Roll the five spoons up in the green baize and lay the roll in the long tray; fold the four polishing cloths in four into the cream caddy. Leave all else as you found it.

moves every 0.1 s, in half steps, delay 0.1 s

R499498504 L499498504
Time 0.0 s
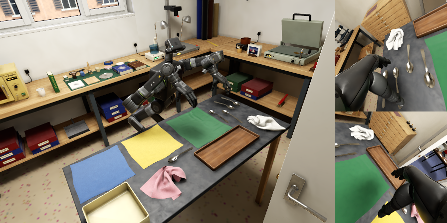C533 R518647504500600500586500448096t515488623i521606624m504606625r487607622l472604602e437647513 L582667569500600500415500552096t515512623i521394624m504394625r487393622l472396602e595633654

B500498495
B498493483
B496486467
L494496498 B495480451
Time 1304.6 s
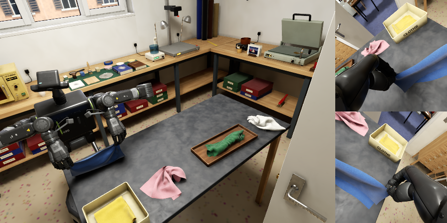C533 R371671418498599512559511420000t515546622i522554626m504554625r487548622l473550610e285629400 L419671453489599506441488580000t515454622i522445626m504448624r488452622l472451609e456638532

R505498493501500503500 L505498491502500501500e499492497
Le498492499
hold
hold
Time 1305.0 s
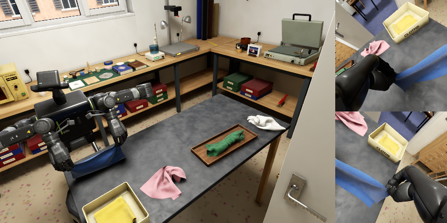C533 R373671416496599514558513420000t515546622i522554626m504554625r487548622l473550610e286630400 L421672451488599508441487580000t515454622i522445626m504448624r488452622l472451609e455637532

hold
hold
hold
hold
hold
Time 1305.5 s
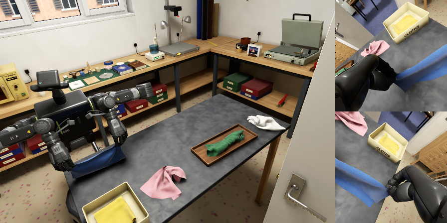C533 R373671416496599514558513420000t515546622i522554626m504554625r487548622l473550610e286630400 L421672450488599507441487580000t515454622i522445626m504448624r488452622l472451609e455637532

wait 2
R497500501 L497500501
R497504501 L498502499
R497508503 L500508500
R496512505 L501512498
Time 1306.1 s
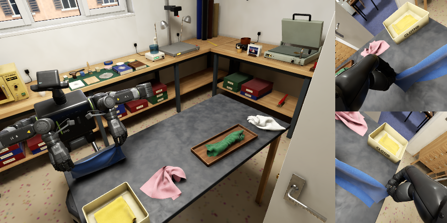C533 R373672416496599514558513420000t515546622i522554626m504554625r487548622l473550610e286630400 L421672450488599507441487580000t515454622i522445626m504448624r488452622l472451609e455637532

R496516505502500501500 L501516498502500501500
R499520504504500501500 L504518495503500503500
R501522496505500504500 L505520491505500504500
R505522491507500505500 L509524488507500505500
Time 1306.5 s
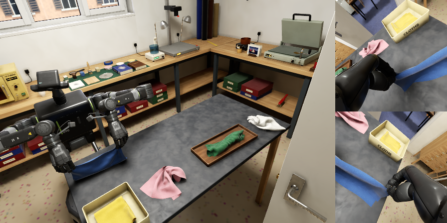C533 R372675416496599515558514420000t515546622i522554626m504554625r487548622l473550610e286632399 L421675450488599508441486580000t515454622i522445626m504448624r488452622l472451609e456639531

R510524485509500505500 L510526485509500505500
R513526482511500506500 L513526482510500508500
R517526478510500508500 L514526480510500508500
R517526478510500508500 L514526480510500508500
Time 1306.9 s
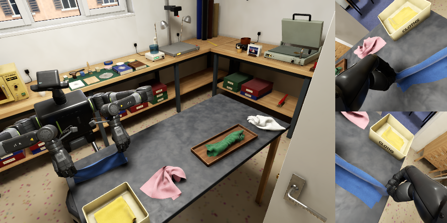C533 R374680414492598520558521421000t515546622i522554626m504554625r487548622l473550610e288635398 L424680447483598514442479579000t515454622i522445626m504448624r488452622l472451609e456641528

R515526478510500508500 L516526480510500508500
R515528478512500509500 L516526480510500508500
R514526480510500508500 L513526482511500506500
R514524480511500506500 L513524483511500506500
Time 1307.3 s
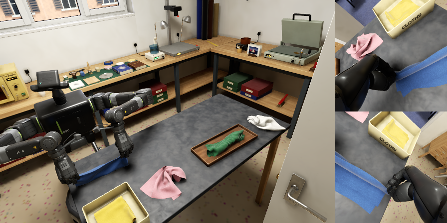C533 R378686409486595528556531423000t515546622i522555626m504554625r487548622l473550610e292638398 L427686443478595521444470577000t515454622i522445626m504448625r488452622l472451609e455644524

R513522482511500506500e519506501 L513522483510500508500
R513522482511500506500e519508501 L513520483510500508500
R513520483508500507500i497479490 L510520485509500505500
R513520483508500507500 L509520486509500505500
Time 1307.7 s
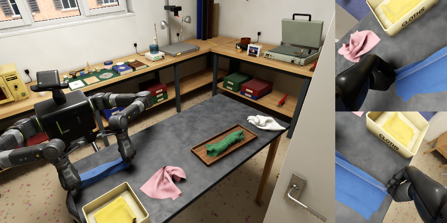C533 R380691405482592535555539426000t515546622i522555626m504554625r487548622l473550610e296640398 L429691439473592528446461574000t515454622i522445626m504448625r488452622l472451609e454646519

R511518483508500507500 L510520485508500507500
R511518483509500505500 L510518485508500507500
R510518485509502505500 L509518486509500505500
R509514488507502505500 L508514490507500505500
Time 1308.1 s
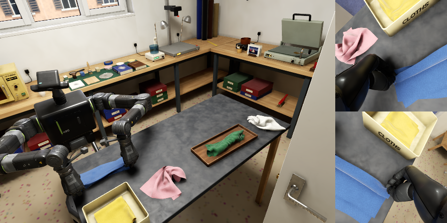C533 R383695401477588541552547429000t516546622i523555626m504554625r487548622l473550610e302644398 L432696436468588534448454572000t515454622i522445626m504448625r488452622l472451609e452649514

R507510492505500504500 L505508491505500504500
R504504495 L504504495504500501500
R501502498 L501502498502500501500
R497500501500500500500
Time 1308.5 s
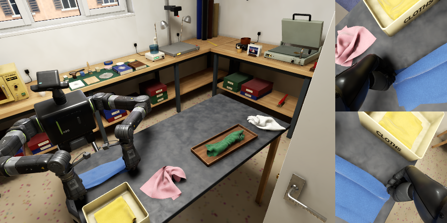C533 R384698400475586544551550430000t516546622i523555626m504554625r487548622l473550610e304645398 L433697434466586537449450570000t515454622i522445626m504448625r488452622l472451609e452650511

R497498501
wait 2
R500498500 L501498498
R501498498500502500500 L502498494500502500500
R501498496500504500500 L506498489500504500500
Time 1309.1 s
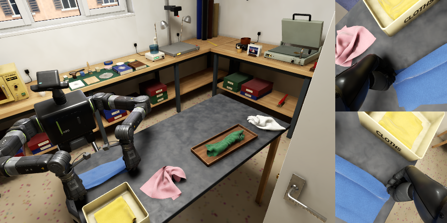C533 R384698400475586544551550430000t516546622i523555626m504554625r487548622l473550610e304645398 L433698434466586537449450570000t515454622i522445626m504448625r488452622l472451609e452650511

R502498494500506500500 L509498486500504500500
R504498495 L511496483500504500500
R504498495500504500500 L511496483500506500500
R502498494500506500500 L511498483500506500500
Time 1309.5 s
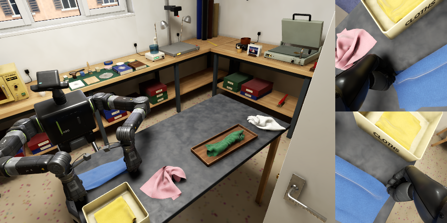C533 R386698398476586545549551429000t516546622i523555626m504554625r487548622l473550610e305645398 L435698431467586539451449571000t515454622i522445626m504448625r488452622l472451609e450650508

R502498494 L510498485500506500500
R502498494500504500500 L508498486
L506498489
R500498500500502500500 L504498495499502497500e496494494
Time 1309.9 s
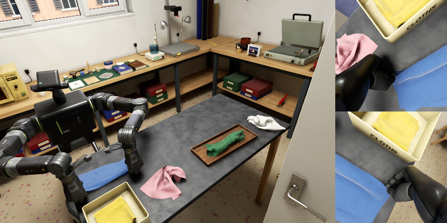C533 R386698397478586546546551427000t516546622i523555626m504554625r487548622l473550610e306645399 L437698427468586540454449573000t515454622i522445626m504448625r488452622l472451609e448650505

hold
hold
hold
hold
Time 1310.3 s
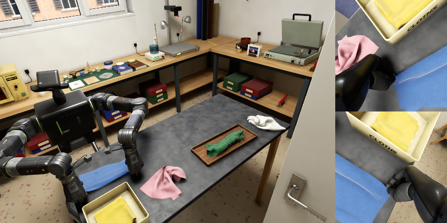C533 R386698397478586546546551427000t516546622i523555626m504554625r487548622l473550610e306645399 L438698427469586540454450573000t515454622i522445626m504448625r488452622l472451609e448649505

Rt503522488i497482492m500493496r500501500l499501500 Lt503477488i498518492m501506497r500498500l500498500
Rt501507496i498494496m500500498r500508500l498508500 Lt502493496i499507496m501498499r499492500l499493501
Rt499488501i497507499m500509500r500513500l500512500 Lt500512501i499494499m500489500r500485500l499484501
Rt499481503i494513500m500512501r500516500l500514500 Lt499519503i498489500m500486501r500483500
Rt500478503i497512500m500511501l500509500 Lt499521503i498489499m500486501
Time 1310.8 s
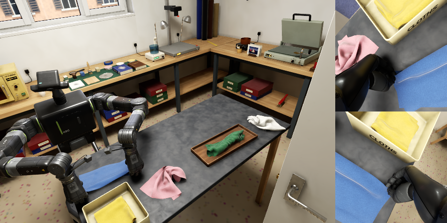C533 R386698397478586546546551427000t515543622i523557625m504559624r487557622l472559610e306645399 L438698427469586540454450573000t515458622i522442625m504442624r487442622l471441610e448649505

Rt500487502m500506501r500507500l500508500 Lt500513502i499492500m500493501l501494499
Rt500496500i500502500m500501500 Lt500504500i500497500m500498500l501496499
Lm500501500
Lt500499500
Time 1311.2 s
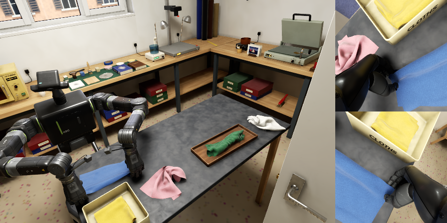C533 R386698397478586546546551427026t515526624i521567625m504567626r487567622l472569610e306645399 L438698427469586540454450573026t515474624i521434625m504433625r488433622l472432609e448649505

Lt500499500
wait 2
R500496500 L497496501
R500494500498500499500
R500490500 L500490500i501499501
R501486498496500499500 L501486496498500499500
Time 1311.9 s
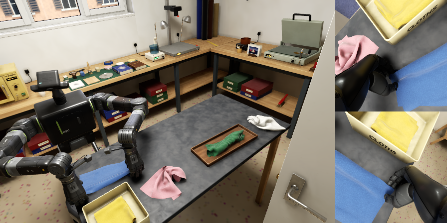C533 R387697397478586545546550427025t515527624i521566625m504566625r487567622l472569610e306645399 L438697427469586540454450573025t515473624i521433625m504433625r488433622l472432609e448649505

R501482496 L501480496496500499500
R501478498495502496500 L501478496493502495500i500501499
R500472504492504493500 L501472498491504495500i499501499
R498468510486506491500 L496468500488508493500
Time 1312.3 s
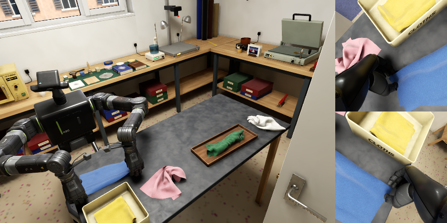C533 R387694396480588543546548425025t515527624i521566625m504566625r487567622l472569610e306644399 L439694426471588537454453575024t515473624i522434626m504433625r488433622l472432609e448648505

R494464517485510490500 L489464502482514491500
R491462524481514489500e476468502 L485462505478518490500
R489460530477514487500 L485460507476520489500
R489460530477514487500 L484460509476520491500
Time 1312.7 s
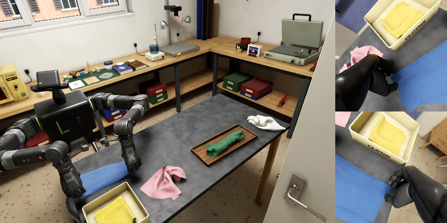C533 R386687400491594532543533416025t515527624i521566625m504566625r487567622l472569610e300637399 L437687426481594527460467586024t515473624i521434625m504433625r488433622l472432609e451646511

R489462528479514488500 L484462509475520493500
R493466525480514490500 L486468508479518494500
R494472521484510492500 L490474505482514496500
R494482515489506496500 L492480503488510498500
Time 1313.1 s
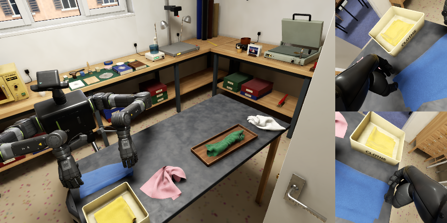C533 R386681404499598520537519409025t515527624i521566625m504566625r487567622l472569610e298633400 L435681426488598516469481593024t515473624i521434625m504433625r488433622l472432609e453645516

R495488509494504498500 L495488502493506497500
hold
hold
hold
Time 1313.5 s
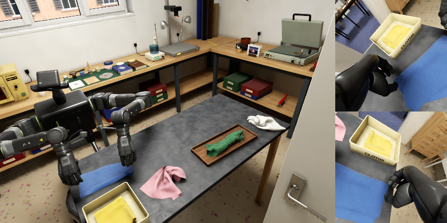C533 R385679405501599516535515408025t515527624i521566625m504566625r487567622l472569610e298631400 L434679426490599512472486595024t515473624i521434625m504433625r488433622l472432609e454645518

R498498506498502499500t500497500i500503500m500503500r500504500l500503500 L496498499499504502500t500503500i500496500m500497500r500496500l500496500e499492502
R498498510497504497500t500491500i500509500m500509500r500509500l500509500 L495496496497508501500t500509500i500491500m500491500r500491500l500491500e499496497
R500496517495508496500t500486500i500514500m500514500r500512500l500514500 L495496492496514500500t500514500i500486500m500486500r500486500l501489500
R500496522495512496500t500487500i500513500m500513500r500513500l500512499 L492496486493522502500t500513500i500487500m500487500r500487500l501488500
R502496529496514494500l500508499 L492496482492528503500l500491500
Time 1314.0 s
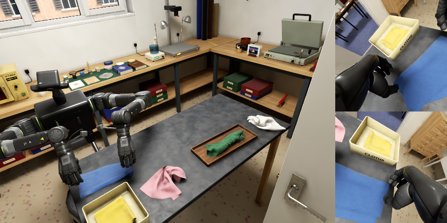C533 R385679406503599515533513406040t515520624i521574625m504574625r487575622l472577610e299631401 L434679425490599511477487597040t515480624i521426625m504426625r487425622l472424609e454645518

R503496533494516493500 L490494481490532503500l500495500
R504494536492518493500l500501500 L491494479490534503500
R504494536491518495500 L489494479490534505500
R504494536491518495500e527482512 L489496479492534505500
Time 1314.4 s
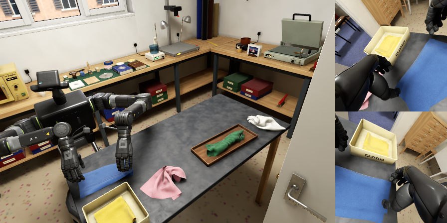C533 R386679412509599510523507403056t515511624i521582625m504582625r487583622l472585609e302629402 L432679421490599507498493600056t515489624i521418625m504418625r487417622l473415609e453648516

R503496533491518495500e529480515 L489496479492534505500
R505496532494518493500 L487498482493534506500
R506500530495520496500 L485500484495536507500
R510500525497522497500 L483500487496536505500
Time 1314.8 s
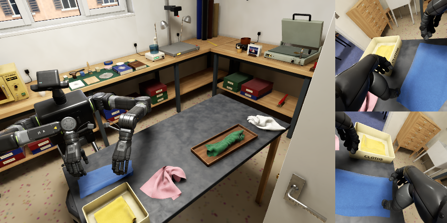C533 R388678418513599503511501401056t515511624i521582625m504582625r487583622l472585609e308625405 L430678417487599505522498598056t515489624i521418625m504417625r487417622l473415609e452651512

R510502523497524497500 L481502489498536506500
R510504523498524495500e538486523 L479502492499534504500
R510504523498524495500e536472530 L478502492500536504500e480504463
R511502521497524497500e536476530 L479502492500536504500e477500459
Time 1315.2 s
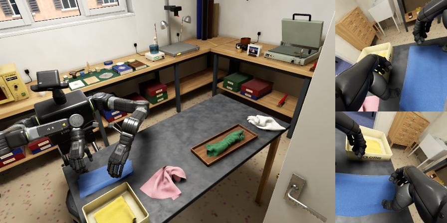C533 R390679423516599498495499400056t515511624i521582625m504582625r487583622l472585609e316624409 L427679415485599507545501589056t515489624i521418625m504417625r487417622l473415609e449654506

R511500521497522497500e538490525 L478502490500536504500
R511504521499522497500e538498523 L478504492500536504500
R511506521499524497500e538490529 L478504492500536504500
R512506519497526497500e534480534 L479506494501536503500
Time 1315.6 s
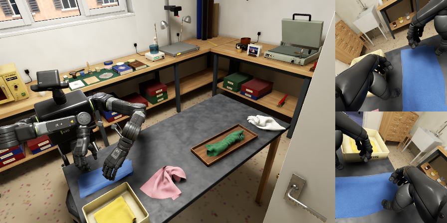C533 R393680427518598494479498402056t515511624i521582625m504582625r487583622l472585609e324620414 L423680413484598511566503575056t515489624i521418625m504417625r487417622l473415609e445654498

R511506517497526497500e534484534 L478508496501536503500
R511510515497524497500e533490532 L477510500501536503500
R512514513498526499500e538502529 L476512502501536503500
R513514511498526499500e538520519 L476514502502536501500
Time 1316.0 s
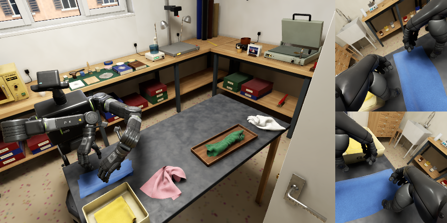C533 R396682430518598489462497407056t515511624i521582625m504582625r487583622l472585609e331617421 L419682412484598515582504557056t515489624i521418625m504417625r487417622l473415609e438655489

R511516511498526499500e540540508 L477516504502536501500
R511516511497526497500e539550504 L477516504502536501500
R511516511497526497500e537552503 L477514504501534503500
R509518510498524499500 L477516504502530501500
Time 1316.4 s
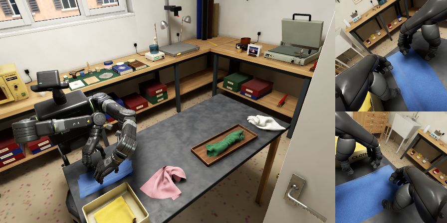C533 R398685432517597484446496416056t515511624i521582625m504582625r487583622l472585609e338623423 L415686413488597520594505535056t515489624i521418625m504417625r487417622l473415609e431654482

R507520509498520499500 L480520503502526501500
R506522507498512499500 L486522503502518501500
R497498501500500500500 L497498503500500500500
hold
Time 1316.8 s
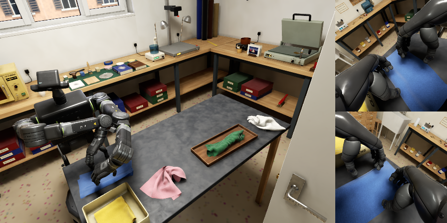C533 R400690433515597481435495424056t515511624i521582625m504582625r487583622l472585609e344630425 L412690413490597523598506517056t515489624i521418625m504417625r487417622l473415609e423655476

hold
hold
hold
hold
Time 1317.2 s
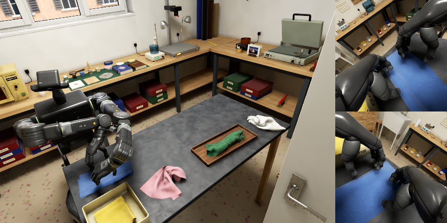C533 R400688433515597482437495423056t515511624i521582625m504582625r487583622l472585609e343629425 L413688413490597522598505521056t515489624i521418625m504417625r487417622l473415609e424654477

hold
R496498500 L496496500 B500502499
R493498497500498500500 L494498500500498500500 B500505497
R493498497 L492498499 B500508495
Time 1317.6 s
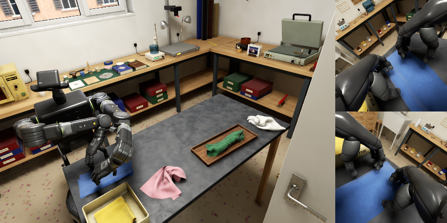C533 R400688433515597482437495423056t515511624i521582625m504582625r487583622l472585609e343629425 L412688413490597522598505521056t515489624i521418625m504417625r487417622l473415609e424654477

R491498496500498500500 L491498501500498500500 B500510494
R489498496500498500500 L490498498500498500500 B501512493
R487496495500496500500 L490498498500496500500 B501513492
R486498492500496500500 L487498495500496500500 B500514491
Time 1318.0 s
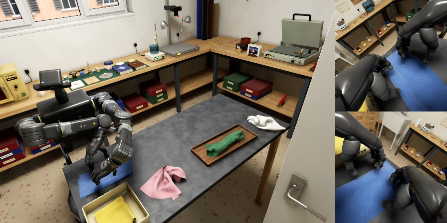C533 R400688433515597482436495423056t515511624i521582625m504582625r487583622l472585609e343628425 L413688413490597523598505520056t515489624i521418625m504417625r487417622l473415609e427654477

R483498494500496500500 L486498497498496499500 B500514491
R481498493498496499500 L484498496498496499500 B500515491
R484496492498496499500 L486498497500496500500 B501516491
R486498492500496500500 L487498495500496500500 B501516490
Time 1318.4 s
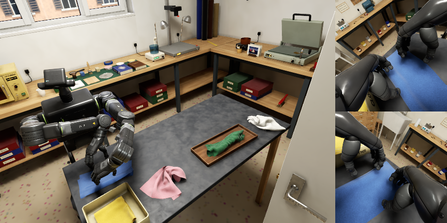C533 R400688433515597482437495423056t515511624i521582625m504582625r487583622l472585609e342628426 L412688413490597522598505520056t515489624i521418625m504417625r487417622l473415609e431655478

R486498492 L489498496500496500500 B501515491
R485498494500496500500 L488498498500496500500 B500513492
R485498494 L486498497500496500500 B500511493
R487498495 L488498498 B500510494
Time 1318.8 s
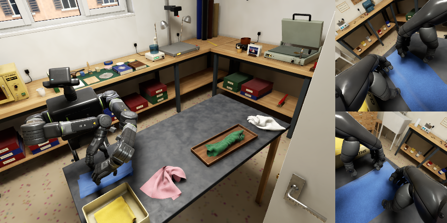C533 R400688433515597481436495423056t515511624i521582625m504582625r487583622l472585609e342627427 L413688413490597522598505520056t515489624i521418625m504417625r487417622l473415609e435655479

R489498496500498500500 L490498498500498500500 B500508495
R493498497 L494498500 B500505496
B500503498
hold
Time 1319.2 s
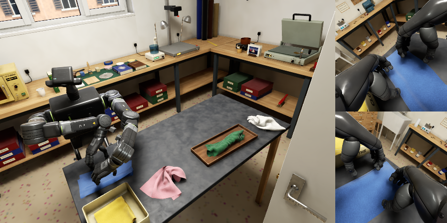C533 R400688433515597481436495423056t515511624i521582625m504582625r487583622l472585609e341627428 L413688413490597522598506520056t515489624i521418625m504417625r487417622l473415609e436655479

hold
R499500502 L497500503
R500506500e502492505 L497504503500502500500
R502512501e505490508 L498512506
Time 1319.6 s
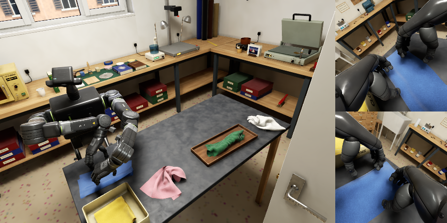C533 R400688433515597481436495423056t515511624i521582625m504582625r487583622l472585609e342627428 L412689413490597522598505520056t515489624i521418625m504417625r487417622l473415609e436656479

R504516501498502499500e509492510 L495516507500504500500
R504522501e511494511 L495520507500504500500
R504524501e510498508 L495522507500504500500
R502524501e510498508 L498524506
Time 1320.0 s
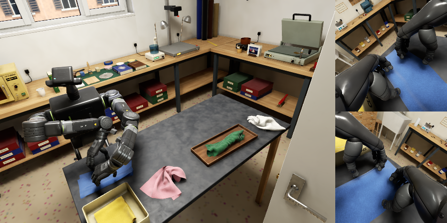C533 R401692433515597480436494423056t515511624i521582625m504582625r487583622l472585609e343625430 L412692414490597523598506518056t515489624i521418625m504417625r487417622l473415609e437657479

R501522503e506496507 L498522506
R499518502 L499518504
R499516502 L499516504
R497510501 L499512502
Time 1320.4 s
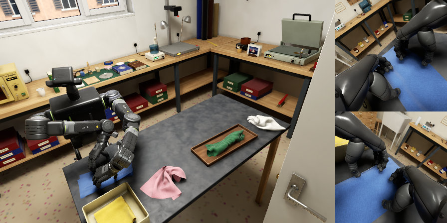C533 R401697433515597481436495424056t515511624i521582625m504582625r487583622l472585609e345625431 L412697414490597523598506517056t515489624i521418625m504417625r487417622l473415609e438661480

R498506499 L497506501
R497502501 L497502501
hold
hold
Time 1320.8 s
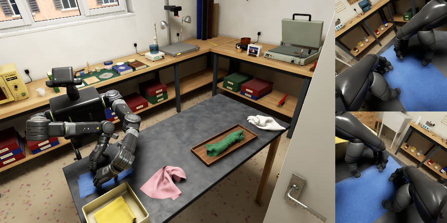C533 R401698432515597480436495424056t515511624i521582625m504582625r487583622l472585609e345626431 L412698414490597523598506517056t515489624i521418625m504417625r487417622l473415609e437661479

hold
hold
hold
L499496504
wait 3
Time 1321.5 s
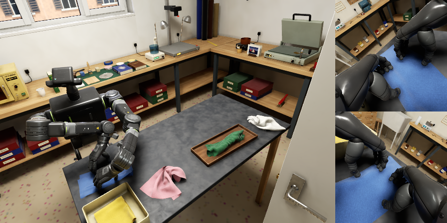C533 R401698433515597481436495424056t515511624i521582625m504582625r487583622l472585609e345626431 L412698414490597523598506517056t515489624i521418625m504417625r487417622l473415609e438661480

hold
R500500500 L497502503
R500504500 L496504505
R500506500 L498506506
R500504500 L499506504
R499502502
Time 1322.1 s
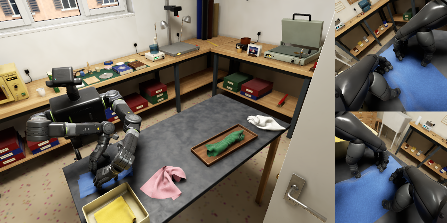C533 R401700432515597480436495424056t515511624i521582625m504582625r487583622l472585609e345627431 L412699415491597523598506517056t515489624i521418625m504417625r487417622l473415609e438662480

hold
hold
hold
Rr500499500 L499502504
R498502499
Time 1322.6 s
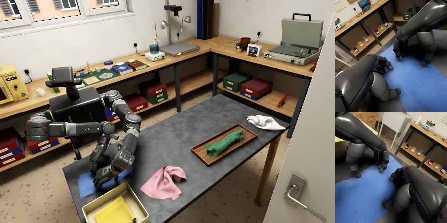C533 R401700432515597480436495424056t515511624i521582625m504582625r487583622l472585609e346627431 L412700415491597523598505517056t515489624i521418625m504418625r487417622l473415609e438662480

R500504500 L499504504
Rt500500501
Rr501499499 Lr500500499
hold
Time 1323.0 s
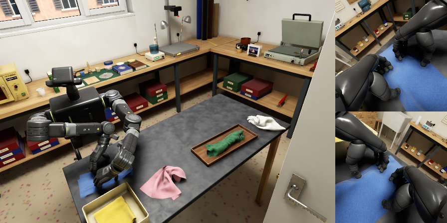C533 R401700432515597480436495424056t515511624i521582625m504582625r487583622l472585609e346627431 L412700415491597523598505517056t515489624i521418625m504418625r487417622l473415609e438663480

hold
Rr500501500 Lt500500501
Lr500500501
Rt500502500i500497500m500497500r499497501l500496500 Lt500497500i500503500m500503500r500503501l500502500
Rt500507500i500492500m500492500r499491501l500491500 L497506503t500491500i500509500m500508500r500509500l500508500
Rt500511500i500488500m500488500r500488500l500487500 Lt500489500i500512500m500512500r500512500l500511500
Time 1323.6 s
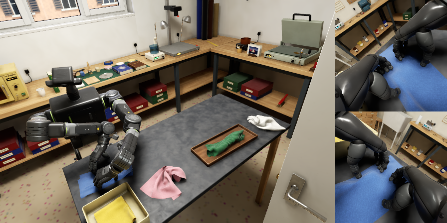C533 R402700432516597481436495423052t515512625i521579625m504580625r487580622l473581609e345627430 L412700415491597523598505517052t515487625i521421625m504420625r487420622l473418609e438662480

Rt500511500i500488500m500488500r500488500l500489500 Lt500489500i500512500m500512500r500512500l500511500
Rt500511499i500495500m500495500r500495500l500495500 Lt499490500i500505500m500505500r500505500l500504500
Rt499504499i500496500m500495500r500496500l500497500 Lt499496500i500504500m500504500r500505500l500504500
Rt499504500l500499500 Lt499496500r500503500
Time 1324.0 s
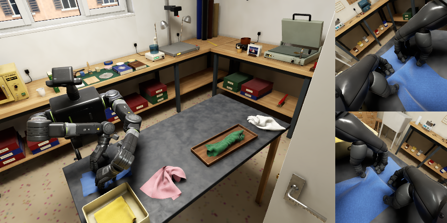C533 R402700432515597480436494424031t516524624i521569625m504570625r488570622l473571609e346627431 L411700415491597523598505517031t516476625i521431625m504430625r488429622l472427609e439663480

Rt500510497i499493498m500496499r500494500l500495500 Lt500494498i500504499m500503499r500507500l500507500
Rt502524493i499487496m500493498r500494500l500495500 Lt501480494i500510497m500507498r500507500l500507500
R499506502t503530489i499483495m500491497r500494500l500494500 Lt502471490i500515496m500509497
Rt502517494i500490498m500494499 L502506501501500498500t502480493i500511497m500506498
